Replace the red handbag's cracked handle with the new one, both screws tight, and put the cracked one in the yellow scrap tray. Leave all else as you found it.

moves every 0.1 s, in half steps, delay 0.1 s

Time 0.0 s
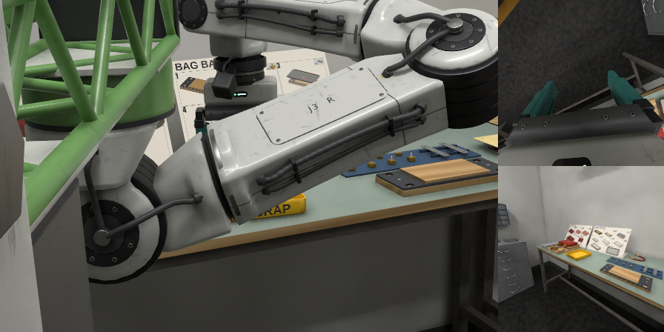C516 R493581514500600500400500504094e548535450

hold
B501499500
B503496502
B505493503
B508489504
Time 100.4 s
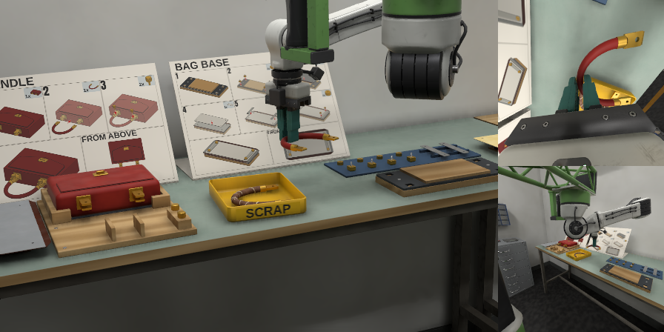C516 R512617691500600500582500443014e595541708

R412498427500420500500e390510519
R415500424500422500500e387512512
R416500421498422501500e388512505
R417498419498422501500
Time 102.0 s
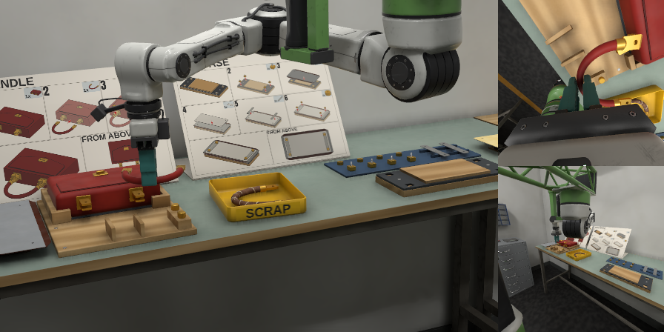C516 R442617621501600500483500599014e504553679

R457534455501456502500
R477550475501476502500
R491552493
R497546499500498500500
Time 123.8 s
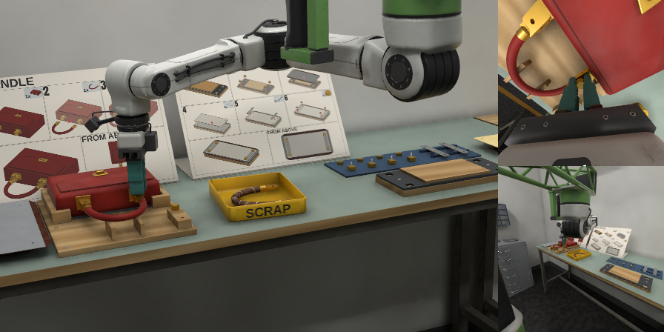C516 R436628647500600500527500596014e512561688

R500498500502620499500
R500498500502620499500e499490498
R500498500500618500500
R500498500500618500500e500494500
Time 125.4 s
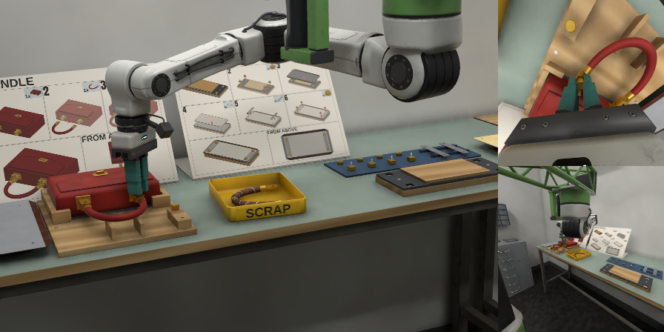C516 R436628647500600500437500422014e511557687

R500500500500620500500e499490498
R500500500500618500500
R500500500500618500500e499490498
R500500500500620500500
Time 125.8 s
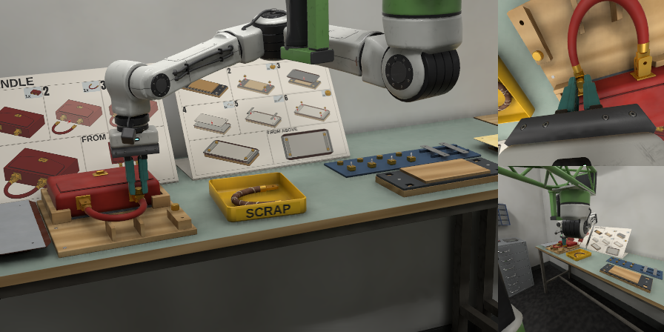C516 R436628647500600500401500511014e511555687

R500500500500612500510e502490499
R500500500500570500506
R500500500500526500500
hold
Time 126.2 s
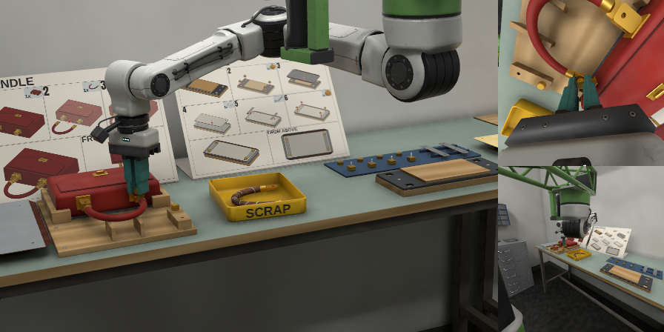C516 R436628647500600500414500551014e511554687

hold
hold
R500498500500490500500
R500494500500450500500
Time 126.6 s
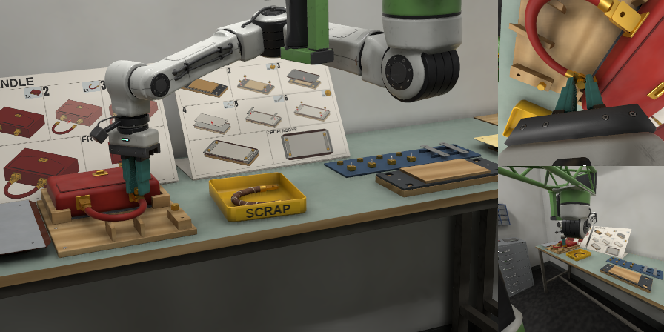C516 R436628647500600500413500549020e511554687

R500490500500406500500e500500500
R500492500500386500500e500500500
R502496499500382500500e501506502
R502500499500380500500
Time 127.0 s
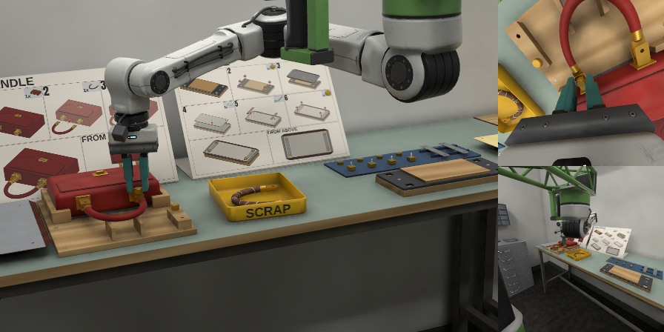C516 R436627647500600500403500474020e511555687

R500500500500380500500e501510502
R500500500500382500500
R500498500500382500500e500502500
R500500500500380500500
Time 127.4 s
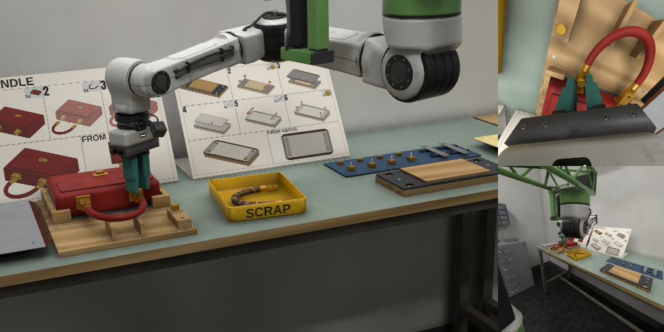C516 R436627647500600500459500409020e511557688

R499500498500380500500e497506499
R500500500500382500500
R502500499500382500500e501508502
R502500499500380500500
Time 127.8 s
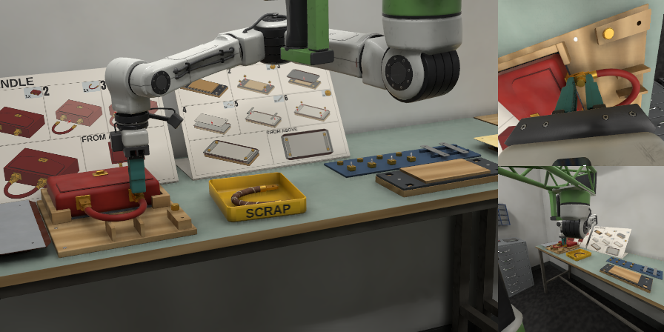C516 R436627647500600500545500411020e512559688

R499498498500380500500e500504500
R500498500500382500500
R500498500500382500500e500502500
R500500500500380500500
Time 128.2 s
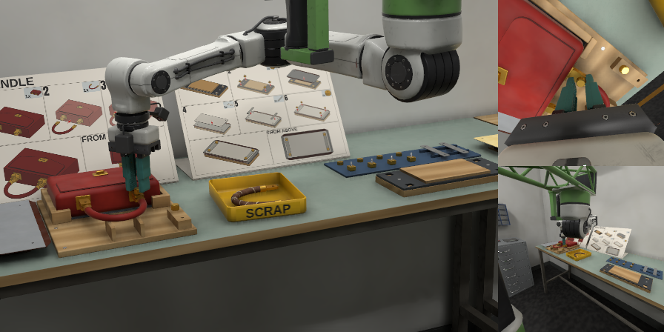C516 R436627647500600500598500478020e512560688

R500500500500380500500e500502500
R500500500500382500500
R500498500501382502500e497500499
R500500500501380502500
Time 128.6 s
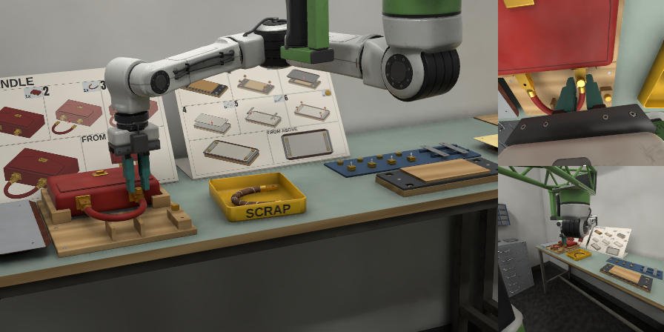C516 R436627647500600500571500571020e512561688

R500500500500380500500e500504500
R502504499500382500500
R502506499500390500500e500502500
R500506500500430500500
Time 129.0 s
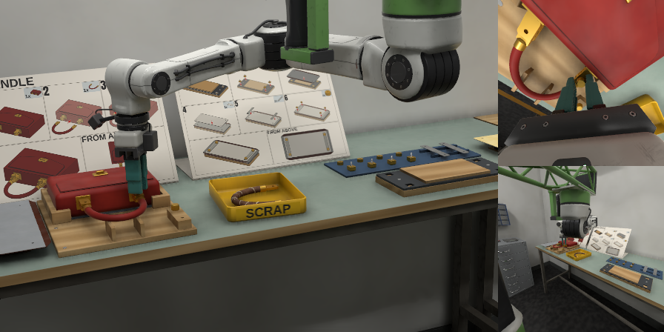C516 R436628647500600500504500600020e512562688

R500502500500474500500
R500498500
hold
R500500500500502500480
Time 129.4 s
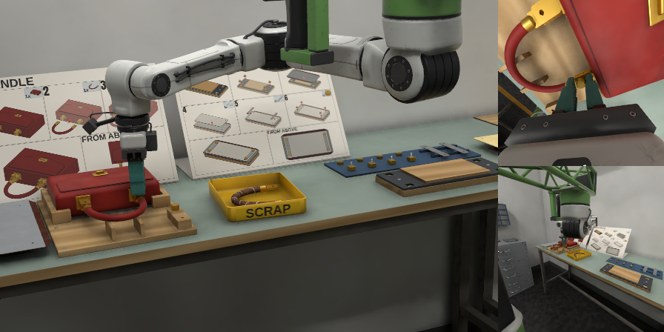C516 R436628647500600500492500600020e512562688

hold
R500500500500500500500
hold
hold
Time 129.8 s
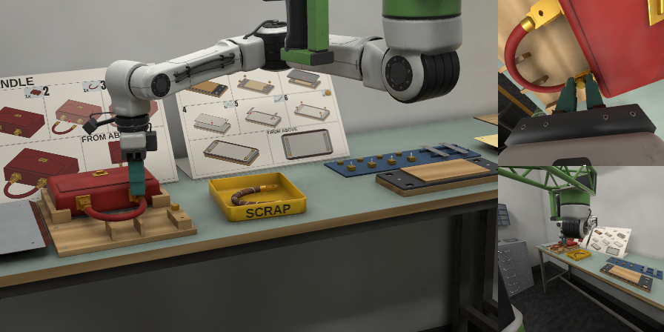C516 R436628647500600500492500600015e512562688

hold
R502498499500508500500
R502498499500550500500
R500498500500594500500e500498500
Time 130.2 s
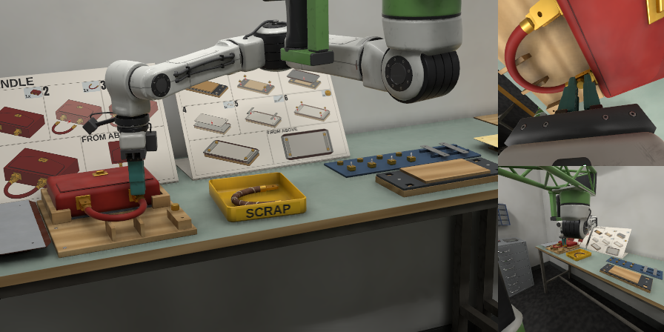C516 R436628647500600500507500600015e512562688

R500500500500614500500
R500500500500618500500e503494501
R500500500500618500500
R502500499500620500500e500494500
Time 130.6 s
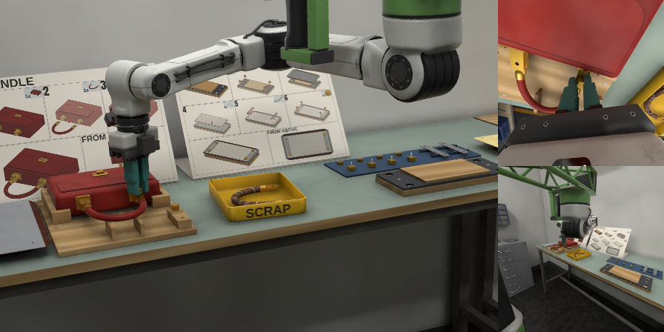C516 R436628647500600500587500550015e512561688

R502500499500620500500
R502500499500618500500e500496500
R500500500500618500500
R500500500500620500500e497494497
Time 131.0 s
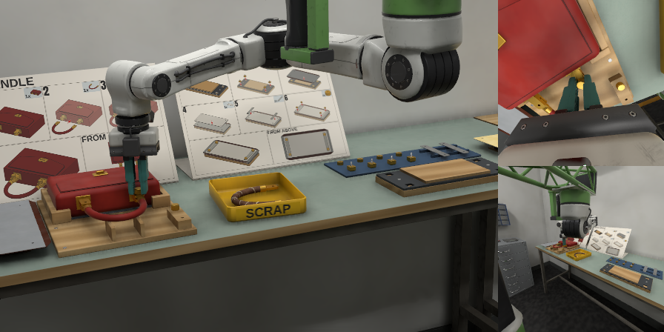C516 R436628647500600500597500475015e512561688

R500500500500620500500
R500500500500618500500e500496500
R500500500500618500500
R500500500500620500500e497494497
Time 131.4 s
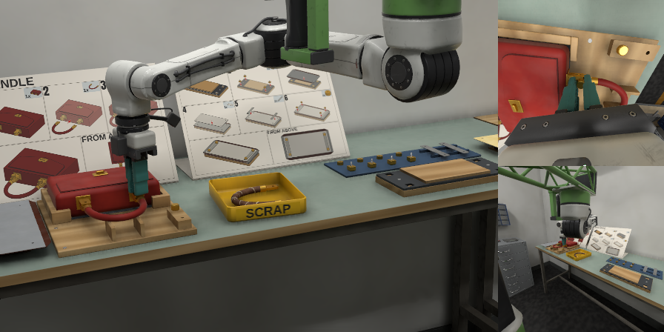C516 R436628647500600500531500405015e512560688

R500500500500620500500
R500500500500618500500e499490498
R500500500500618500500
R500500500500620500500
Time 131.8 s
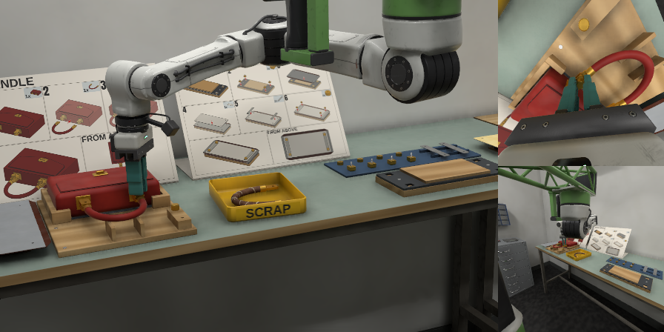C516 R436628647500600500456500410015e511558688

R500500500500620500500e503494501
R500500500500618500500
R500500500500618500500e497492497
R500500500500620500500
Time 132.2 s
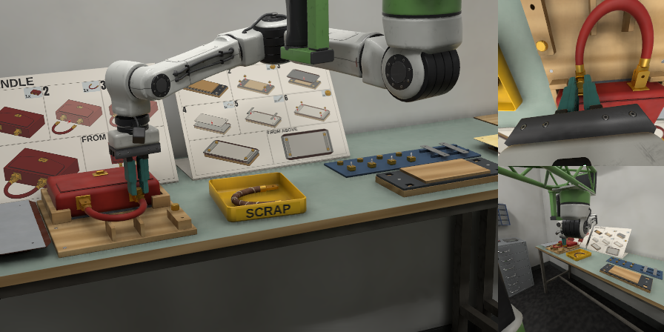C516 R436628647500600500403500477015e511557687

R500500500500620500500e499490498
R500500500500610500510
R500500500500570500506
hold
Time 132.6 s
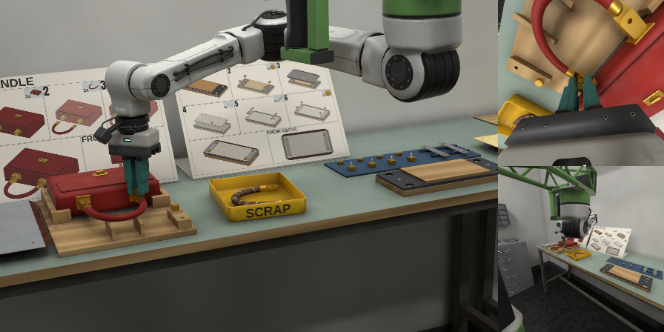C516 R436628647500600500413500549015e511556687

hold
R500498500500492500500
R498494501501454502500e500496500
R500490500500412500500
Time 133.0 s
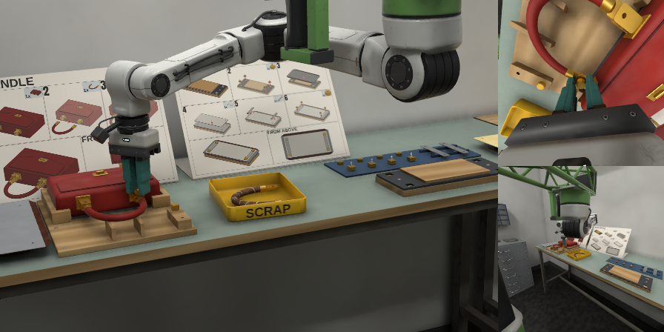C516 R436628647500600500408500538021e511556687

R500490500500392500500e500500500
R500496500500390500500e500502500
R502498499500390500500
R502500499500388500500e501508502
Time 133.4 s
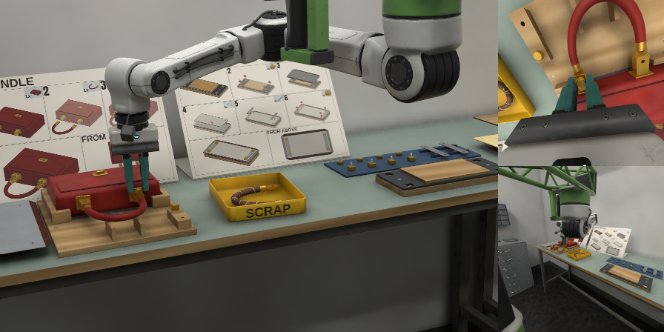C516 R436627647500600500413500450021e511557688

R500500500500388500500
R500500500500388500500e500504500
R500500500500390500500
R500498500500390500500e497504499
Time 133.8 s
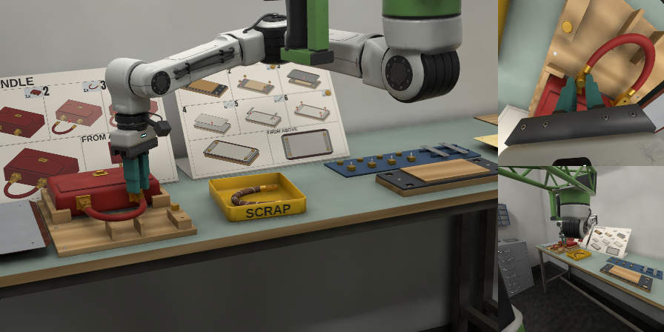C516 R436627647500600500468500405021e512558688

R500500500500388500500
R499500498500388500500e500504500
R502500499500390500500
R502498499500390500500e497502499
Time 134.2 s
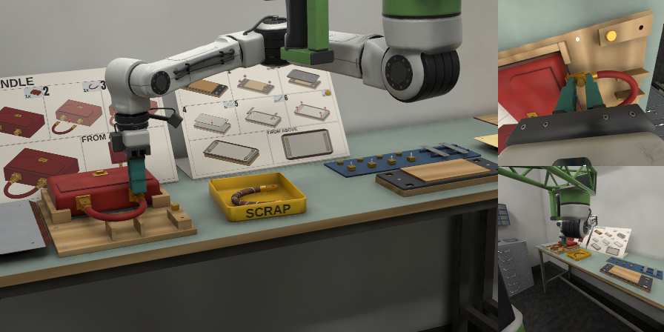C516 R436627647500600500549500413021e512560688

R500500500500388500500
R500500500500388500500e500502500
R500500500500390500500
R500498500501390502500e497500499
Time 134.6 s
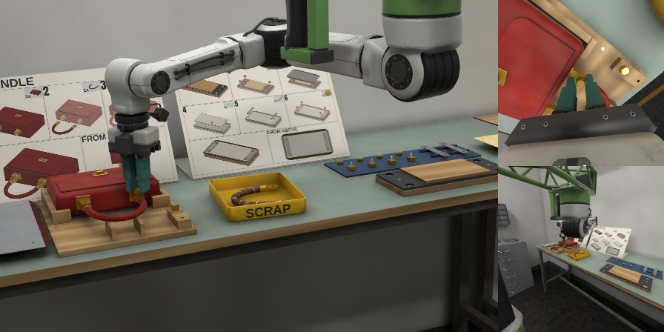C516 R436627647500600500597500477021e512561688

R500500500500388500500
R500498500500388500500e500502500
R500504500500390500500
R500508500501398502500e503506503
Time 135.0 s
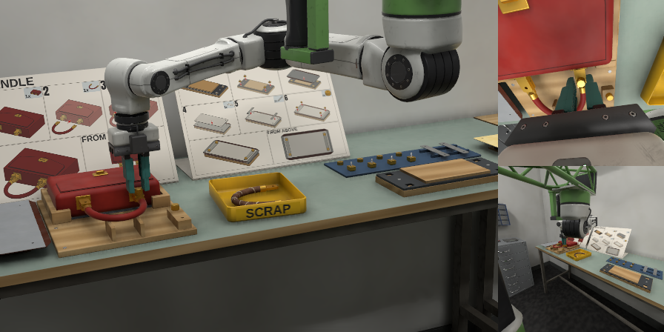C516 R436627647500600500583500556021e511562688

R502508499500436500500e500502504
R502502499500476500500
R500500500
hold
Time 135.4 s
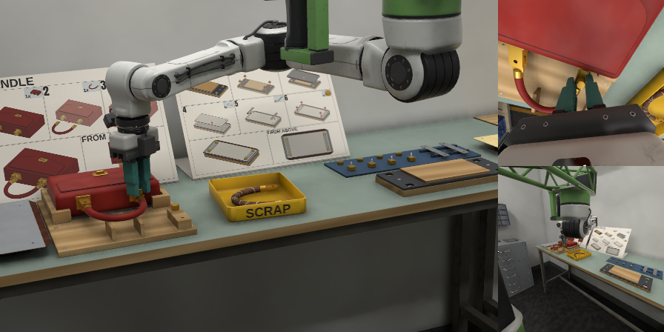C516 R436628647500600500563500578021e512562688

R500500500500500500480
hold
hold
hold
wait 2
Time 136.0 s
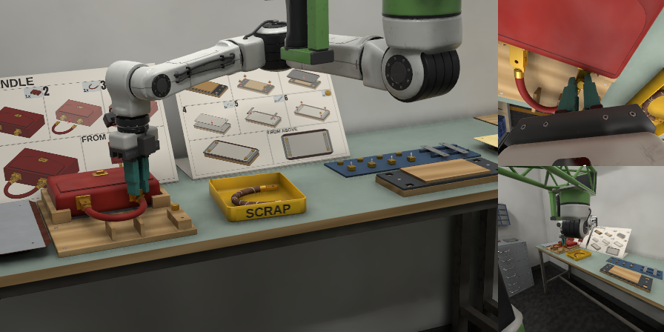C516 R436629647500600500563500578014e512562688

R500498500500508500500
R500498500500546500500
R500498500500588500500e500500500
R500498500500606500500
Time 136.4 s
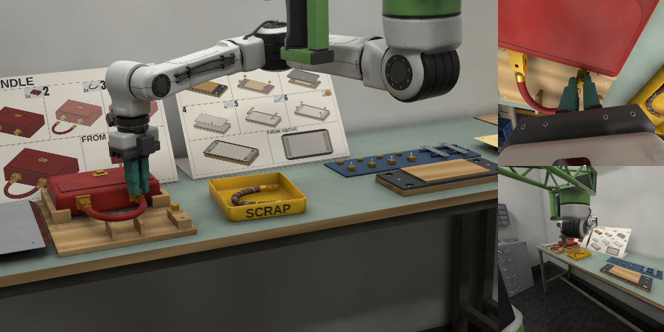C516 R436628647500600500579500561014e512562688

R500498500500610500500e500496500
R500498500500612500500
R500498500500612500500e497492497
R500498500500610500500
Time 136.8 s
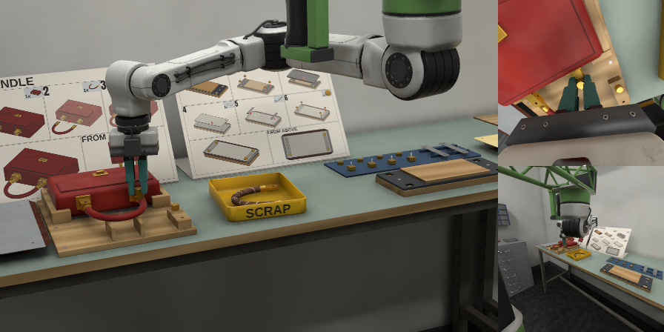C516 R436629647500600500599500483015e512562688

R500498500500610500500e500496500
R500498500500612500500
R500498500500612500500e500496500
R500498500500610500500e497492497
